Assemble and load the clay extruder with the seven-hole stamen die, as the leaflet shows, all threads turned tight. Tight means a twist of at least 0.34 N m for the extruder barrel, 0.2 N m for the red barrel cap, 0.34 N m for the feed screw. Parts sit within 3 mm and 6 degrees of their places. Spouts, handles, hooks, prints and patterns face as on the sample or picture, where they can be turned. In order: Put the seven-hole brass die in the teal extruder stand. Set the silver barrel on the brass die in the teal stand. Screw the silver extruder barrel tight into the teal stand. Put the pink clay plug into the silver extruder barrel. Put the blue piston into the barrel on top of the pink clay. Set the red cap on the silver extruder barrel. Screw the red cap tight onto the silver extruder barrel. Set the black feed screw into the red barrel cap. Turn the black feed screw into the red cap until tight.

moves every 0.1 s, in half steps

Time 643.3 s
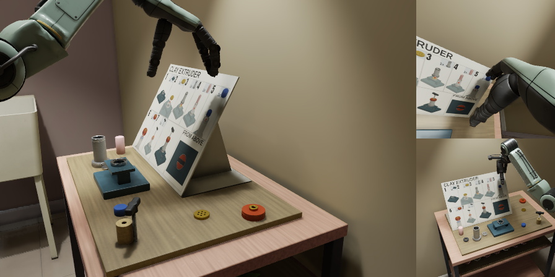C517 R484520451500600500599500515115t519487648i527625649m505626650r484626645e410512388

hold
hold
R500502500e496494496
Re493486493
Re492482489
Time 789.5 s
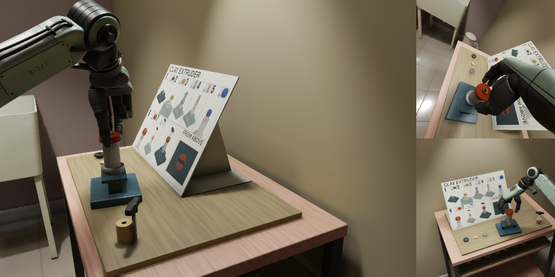C517 R443554437501600500492500600058t519518648i530594650m508594650r486549580e388523354

R499502499499500501500t500505500i500495500m500494500
hold
Rt500504500i500495500m500494500
Rt500503500i500495500m500494500
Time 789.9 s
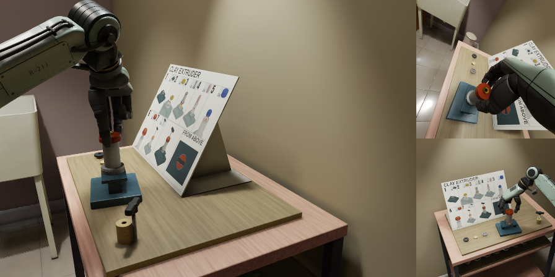C517 R443554437500600499492501600047t519522648i530589650m508588650r486549580e389523354

Rt500503500i500495500m500494500
R500500500t500503500i501500500m500500499
Rt500499500i500499500m500498499
Rt501512498i499493498m500492497r500500499
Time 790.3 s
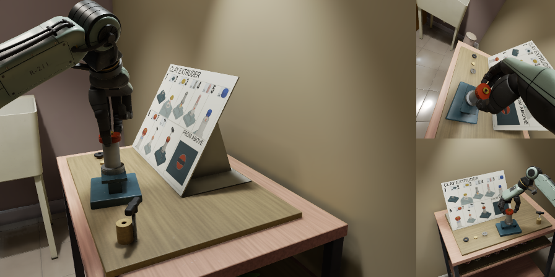C517 R443554437500600499492501600044t519524649i531587650m508587650r486549580e389523354

R500496500t502525494i498486497m499485496r500500496
R500492500t503535490i498482495m499481493
R500488500r500500496
R501486499t504534490i498482496m499481494r500500497
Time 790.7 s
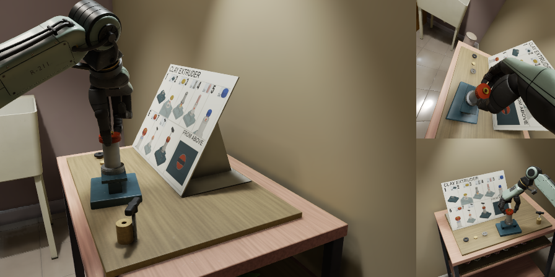C517 R443554437500600499492501600039t519526648i531585650m508585650r486549576e389523354

Rr500500497
Rm499481493r500501497
Rr500501497
hold
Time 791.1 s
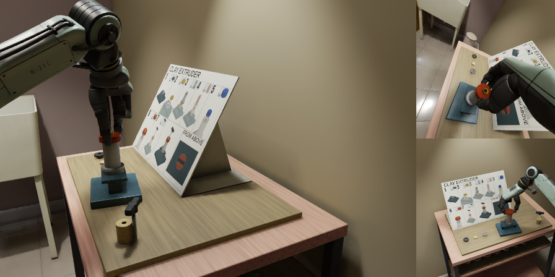C517 R443554438500600499492501600039t519526649i531584650m507584651r486549572e389523354

R500488500r500501497
R499484504
R500482511
R501482524i498483495m500482493r500501498
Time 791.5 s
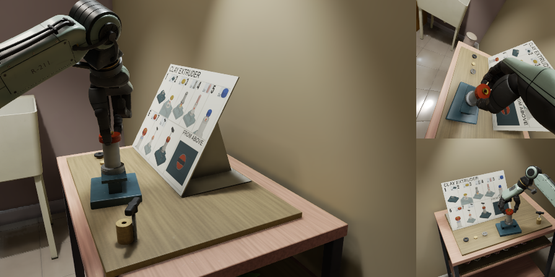C517 R443553438500600499492501600039t519526649i531584650m507584650r486550569e389523355

R501484535
R499472540
R499472537
R498480530t503538488i498480494m500480492
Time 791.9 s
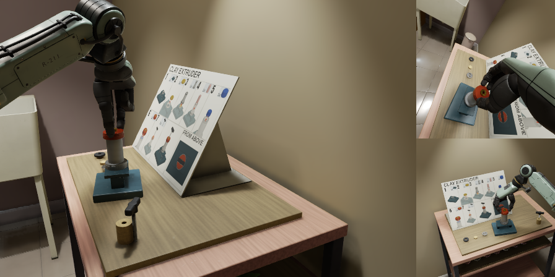C517 R443550446500600499492501600026t521532648i530576648m507578649r486551567e392521360

R497502523
R498506516m500485494
R498512507i498489497
R497516503
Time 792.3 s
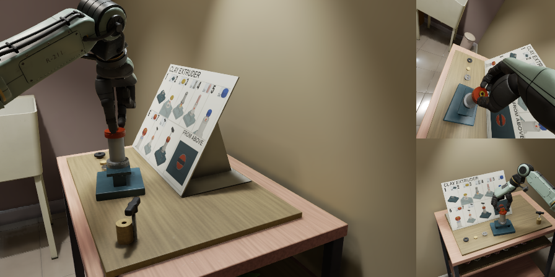C517 R443550449500600499493501600025t520530648i530574648m508576649r486551567e393520362

R497520503
hold
hold
hold
R499518501t503530490i499493497m499490495r500500501
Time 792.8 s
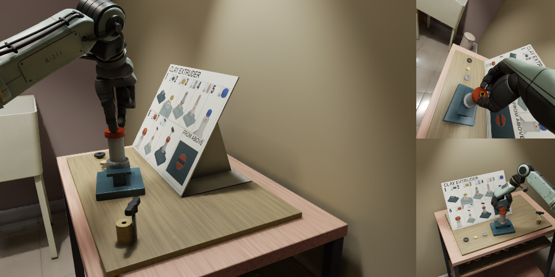C517 R443550449501600499493501600025t519530648i530573648m508575649r486551567e393520362

R499506501t501514496i500504500m500501499r500498505
R499500501t500495500i501516502m500514501r501497508
R497496503t500488500i501520502m500518501r500499507
R497496500t500487500m500517501r500499507
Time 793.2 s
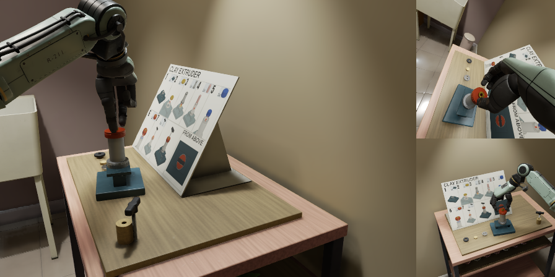C517 R443549450500600500493500600041t519526648i530586650m508587649r487549574e393520362

R497502491m500508500r500500505
R499504487t500497500
R500504489i500501500
R503502492
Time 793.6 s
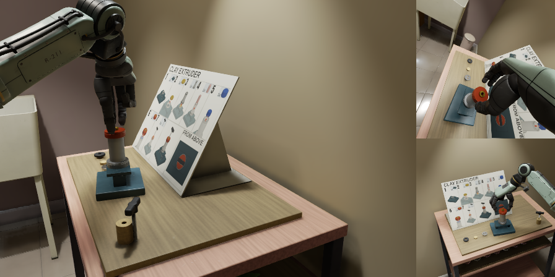C517 R443550448500600500492500600058t519517648i531594650m508594649r487549579e393520361

R503502494
R500506497
R499512499
R499516499
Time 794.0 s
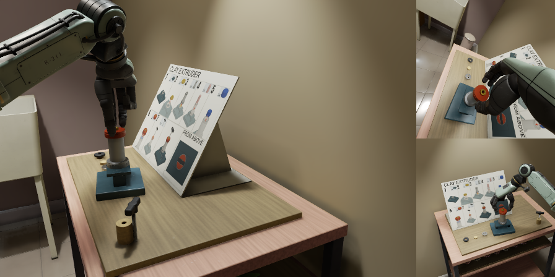C517 R443551447500600500492500600057t519518648i531594650m508594649r487549579e393521360

R500518500
R500516500
R500510500
R500506500
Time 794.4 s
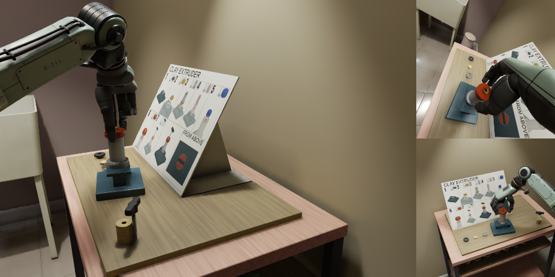C517 R443554447500600499492501600057t519518648i531594650m508594649r487549579e392521360

hold
hold
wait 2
R500496500t500504500i500496500m500497500
R500494500503500500500t500505500i500495500m500496500
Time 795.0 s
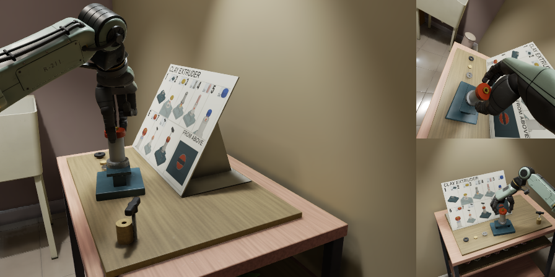C517 R443554447500600499492501600056t519518648i531593650m508594649r487549579e392521360

Rt500505500i500495500m500496500
R499500499500500500500t500504500i500495500m500496500
R499502499500504500500t500504500i500495500m500496500
R500504500500508500500i500495500m500496500
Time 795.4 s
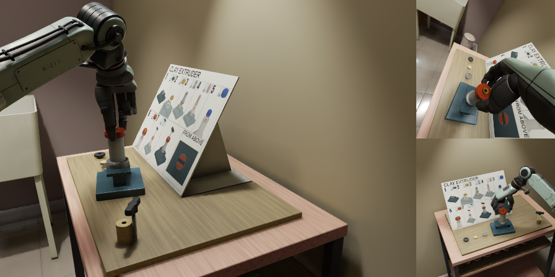C517 R443554447500600501494499600045t519524648i531587650m508589649r487549579e391521359

R500504500500516500500t500499500i500499500m500496500
R500504500500524500500t500498500m500496500
R500504500500532500500t501500500i500499500m500501500
R501502499500534500500t501511499i499494499m500496499r500500499
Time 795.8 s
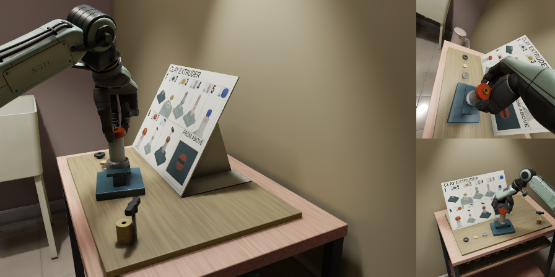C517 R443555447500600501511500599044t519523649i531586650m508586650r487549579e388522357

R500500497500520500500t502522496i499489498m500492498r500500496
Rt502528493i498485496m500487496
Rr500500496
Rt503527493i498483496m500486496r500500497
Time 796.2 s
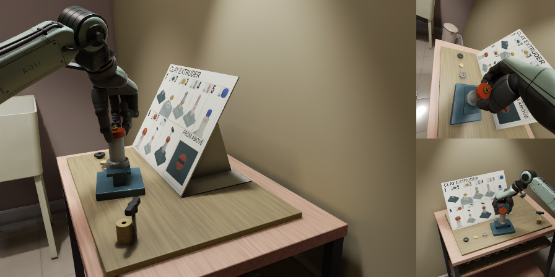C517 R443555447500600501520500598039t519527648i531585650m508585649r487549575e386523356

R500498500499504499500r500500497
R500498500499516499500r500501497
R501500499500526500500r500501497
R501500499501518499500
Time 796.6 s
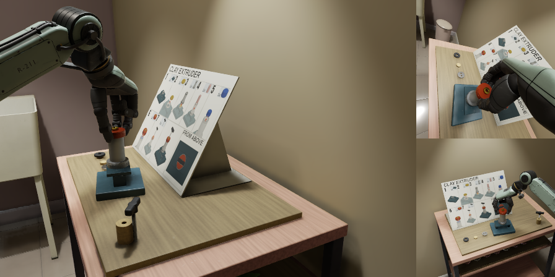C517 R443555447500600500530500596038t516527648i532583650m509585650r487550571e385523355

Rt507527493i497485496r500501497
R504500499500502500500
Rt510527493m499486495r500501498
R503498497500504500500
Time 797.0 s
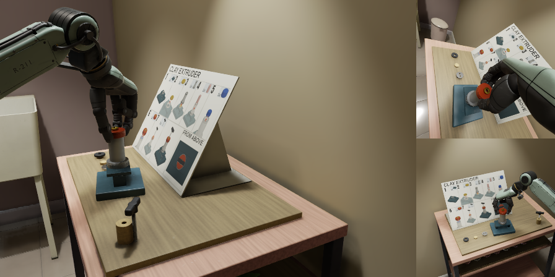C517 R443555447500600501532499595038t516527648i532583650m509585650r487551568e384524355

R503500497500518500500
R503500497500528500500
R503498497500522500500t512528493r500501499
hold
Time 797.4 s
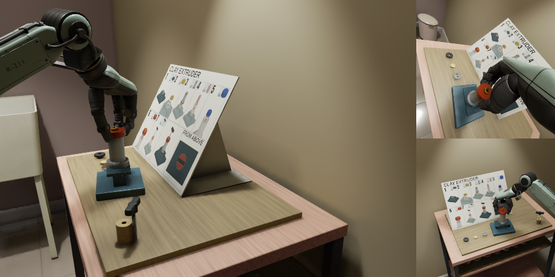C517 R443555447500600501543499590038t513527648i533583650m509586650r487551568e383524354

Rt516527493i496485496m498485495
hold
Rt513521495i497488497m499489496
Rt504507499i499496499m500496499
R504500499499502499500t499500500i500501500m501500500
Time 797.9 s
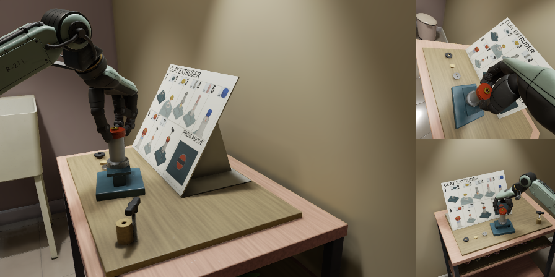C517 R443555447500600501543499590039t513526648i533583650m508586650r487552567e383524354

Rt500499500m501501500
R503498497500504500500i499501500
R501488499t500499500m500501500
R499474499t507502501i497498500m499498500r500496513
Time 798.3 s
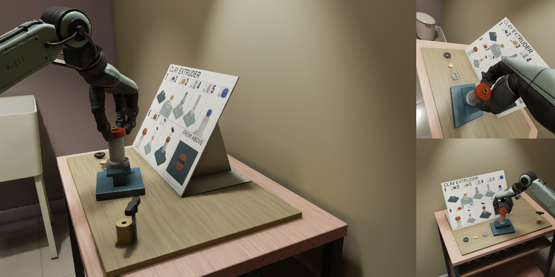C517 R443553447501600501544499590043t513525648i533586650m509587650r487552567e383524354

R500454497500502500500i498498500m499499500
R503446492499506501500t506512499i498494499m499495499r500498509
R510460473499518501500t503522495i499489498m499490497r500501498
R518482452500528500500t502526493i499486497m499487496r500500496
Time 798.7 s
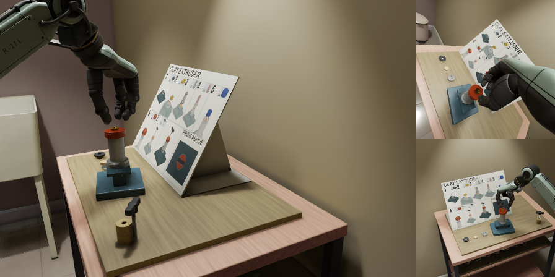C517 R445544443500600500553500585018t520541646i530577649m508579648r487549577e384523355

R521498438500534500500t499494501i500502501m500500501r500500502
R522502434500536500500t499485504
R522504437500536500500m501507503
R524508438497536500500
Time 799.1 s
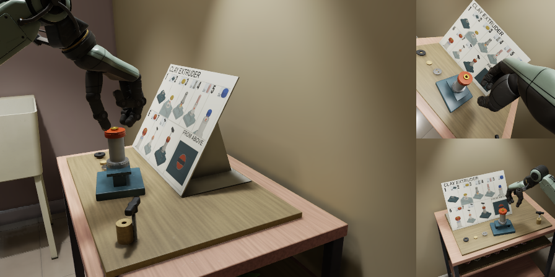C517 R450544429500600501573499568031t519531649i530581650m508582650r487548580e379525348

R522510440497536500500
R522512440499536499500
R522516437499536499500
R522518437500536500500
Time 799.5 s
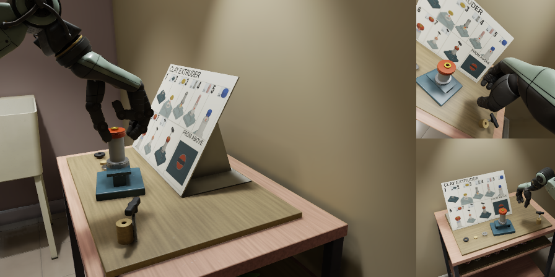C517 R455547415500600501589499545032t519530649i530581650m508582650r487548580e375526343

R521522438500536500500
R522524440497536500500
R522526440497536500500
R522530440499536499500
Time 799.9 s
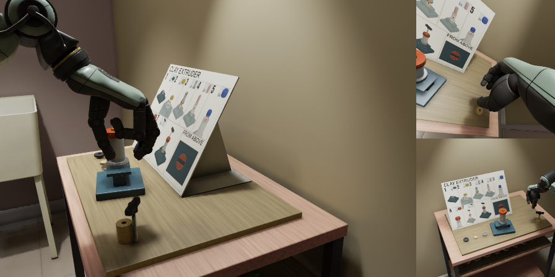C517 R460553402500600500598500519032t519530649i530581650m508582650r487548580e371526339

R522532440499534499500
R520532442500532500500
R517532451500528500500
R513532462497522500500
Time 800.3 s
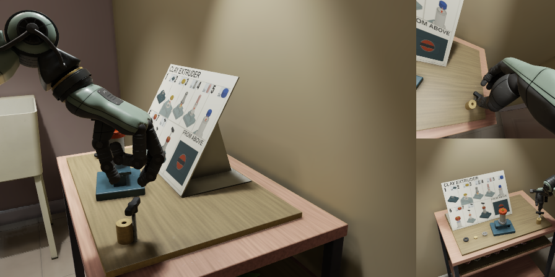C517 R464560390500600501600500496032t519530649i530581650m508582650r487548580e368526336

R509526478497514500500
R504518490499506499500
R501510499
hold
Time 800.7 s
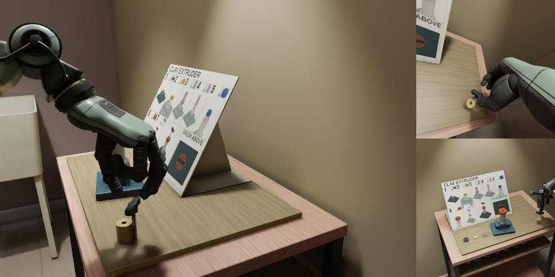C517 R465563388500600500600500492032t519530649i530581650m508582650r487548580e367526336

R500500500500500500500
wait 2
R500508500500504500500t500501500i500499500m500499500
R500516500500506500500
R500526500500504500500
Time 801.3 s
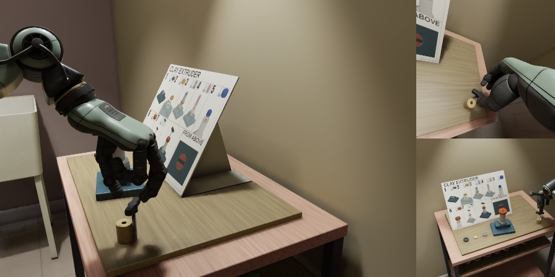C517 R465565388500600500599500489031t520531649i530581650m508581650r487548580e367526336

R500532500500504500500
R500528500
R500518500
hold
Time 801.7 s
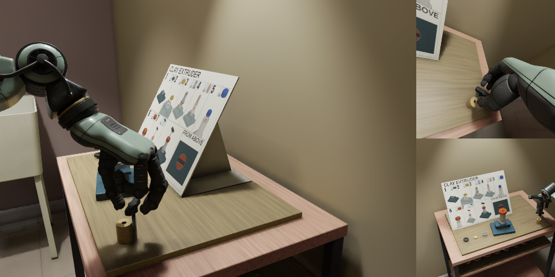C517 R465571388500600500599500487031t520531649i530580650m508581650r487548580e367526335

hold
R500500500
Rt500504500i500495500m500496500
Rt500506500i500494500m500495500
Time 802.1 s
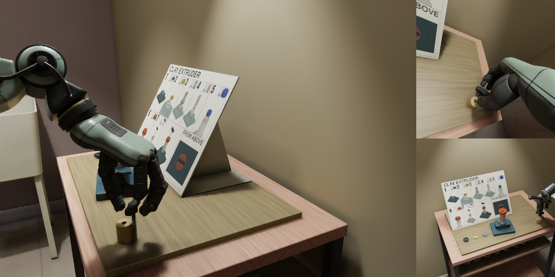C517 R465571388500600500599500487027t520533649i530578650m508579650r487548580e367526335

Ri500494500m500495500
Rt500505500i500494500m500495500
Rt500505500i500494500m500495500
Rt500505500i500494500m500495500
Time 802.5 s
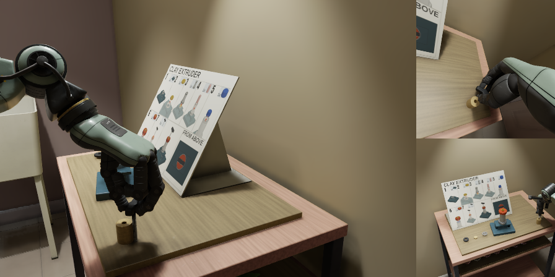C517 R465571388500600500599500487014t520539649i531571651m508573650r487548580e367526335

Rt500505500i500493500m500495500
Rt500500499i500499500m500494500
Rt501507498i500496499m500498499r500500499
Rt501514496i499495497m499496497r500500496
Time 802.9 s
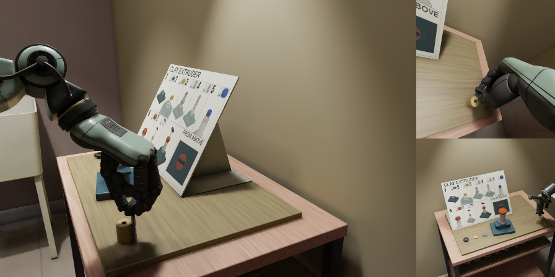C517 R465571388500600500599500487011t520539649i531569651m508570650r487549579e367526335

R500500500t502519494i499492496m499495496
Ri498492497r500500496
Ri498491497m500492497r500500497
Rt502516495r500500497
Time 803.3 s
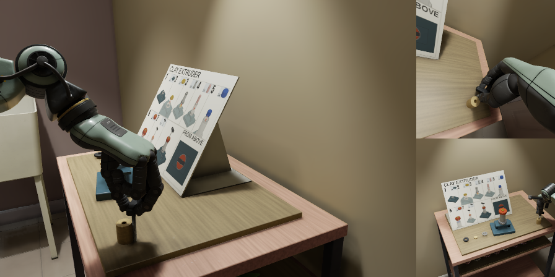C517 R465571388500600500599500487009t520542648i531569650m508571650r487549574e367526335

Rr500500497
Rr500501497
hold
R500492500r500501497
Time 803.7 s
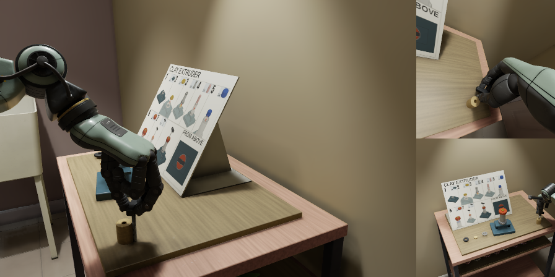C517 R465571388500600500599500487009t519541649i531569650m509571650r487550571e367526335

R500480500
R500464500r500501497
R500448500
R497446508500492500500
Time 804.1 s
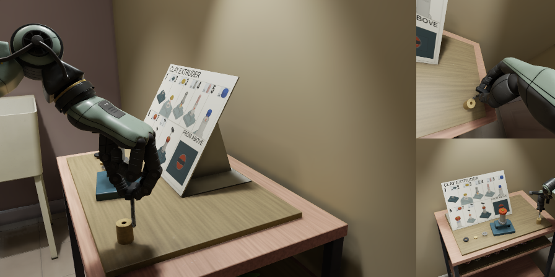C517 R465562388501600500599499488009t519541649i531569650m509571650r487551568e368526336

R492456524500478500500r500501499
R488466534501470501500
R487470538501466501500
R485470539500464500500
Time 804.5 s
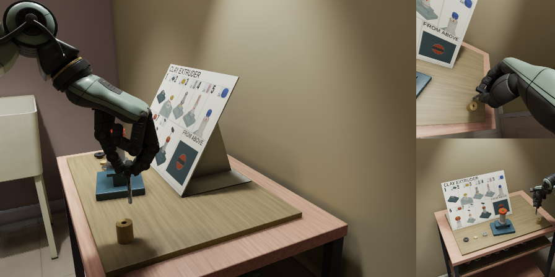C517 R462555395500600500599500511009t519541649i531569650m509571650r487551567e369526337

R485470539500462500500
R484470541500462500500
R486470541501464501500
R486470541501464501500
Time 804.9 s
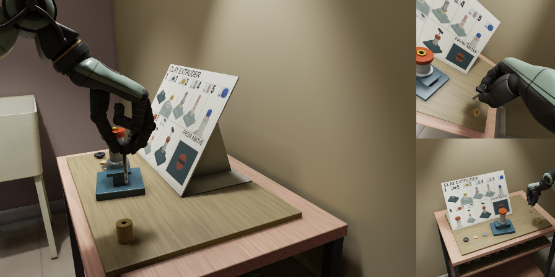C517 R459548404500600500592500539009t519541649i531569650m509571650r487551567e371526339

R486470541500464500500
R485470539500464500500
R485472539501464501500
R485476539501462501500
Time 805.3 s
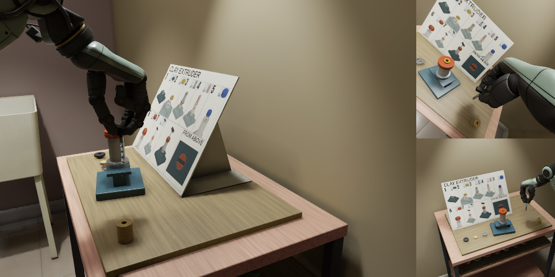C517 R456542413501600500578500563009t519541649i531569650m509571650r487551567e376526342

R487478538501462501500
R488478539501464501500
R486478541501464501500
R485480539501464501500
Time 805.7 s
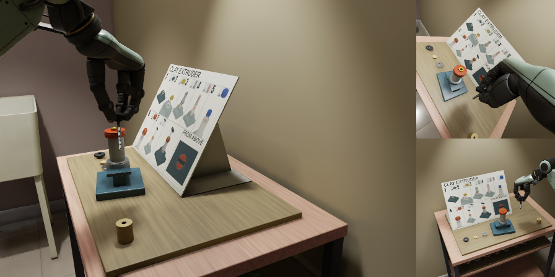C517 R452537422500600500557500582009t519541649i531569650m509571650r487551567e382525347

R485482539500464500500
R486482541500464500500
R485484539501464501500
R487486538501464501500
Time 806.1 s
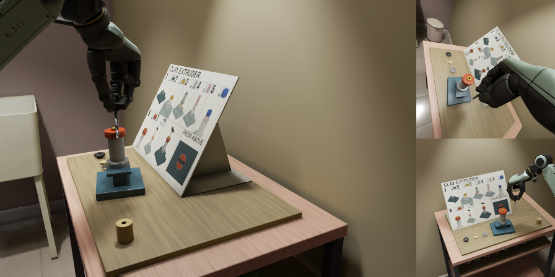C517 R449534431500600500532500595009t519541649i531569650m509571650r487551567e388523353

R486486541500464500500
R485486539500464500500
R485486539501464501500
R487486538501464501500
